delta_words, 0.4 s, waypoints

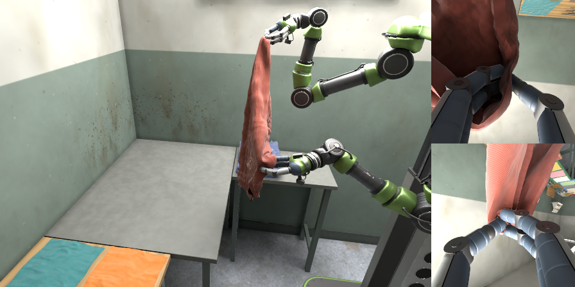R 219 111 1181, -75 43 -50, 61 16 -78, 0, tips 0 -4 144, 12 5 146, -12 7 146. L 182 502 792, -94 27 23, -24 -1 -97, 0, tips 0 9 147, 12 -7 148, -12 -6 147. Base. Camera 1760, 1 46 89, 100 -2 0

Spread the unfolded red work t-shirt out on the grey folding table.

R left 1 down 22 away 18 tipaway 2 cw 1 tipright 2t500529480i500476485m500476487 L left 6 up 11 near 16 tipnear 2 cw 1 tipright 5t500465477i500527484m500526485 B500500500
